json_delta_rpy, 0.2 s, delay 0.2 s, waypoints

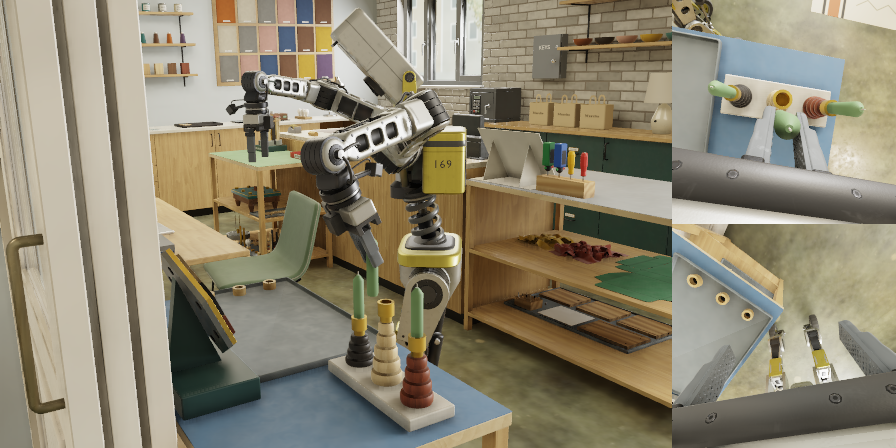R 465 -23 1183, 0 0 -100, 0 -100 0, 110. L 36 679 1091, -34 -26 -91, -61 79 0, 20. Base. Camera -126 1788 1417, 19 -95 -23, -98 -19 -3

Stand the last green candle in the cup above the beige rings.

{"right": {"position": {"x": -0.2, "y": -0.5, "z": 0.0}}, "left": {"position": {"x": -21.4, "y": -15.9, "z": -9.2}, "rotation": {"roll": 0.0, "pitch": 0.0, "yaw": -0.1}, "grip": 0.13}}
